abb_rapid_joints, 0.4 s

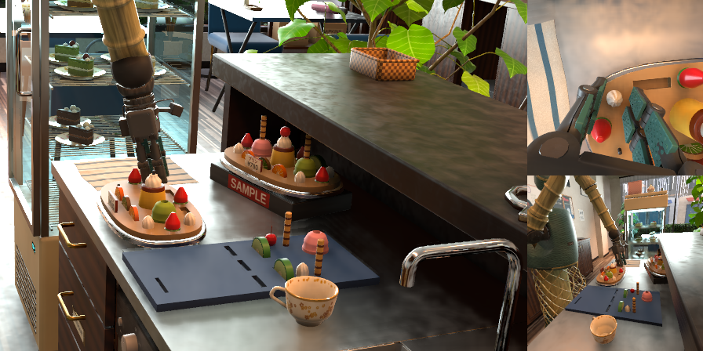R joints 140 -12 31 116 -58 -23 94, 625 84 58, 24 -4 -97, -17 -99 0, 35. Torso joints 583. Base. Camera 466 -1686 657, 21 93 -31, 98 -19 8
MoveAbsJ [140.3,-12.3,30.8,115.9,-57.6,-23.4,93.6], vmax, fine, tool0;
g_MoveTo 34.5;
Set_torso [582.7];
Set_base [0.0,0.0,0.0];

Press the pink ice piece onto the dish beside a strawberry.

MoveAbsJ [141.5,-8.3,31.8,115.9,-56.6,-26.5,89.0], vmax, fine, tool0;
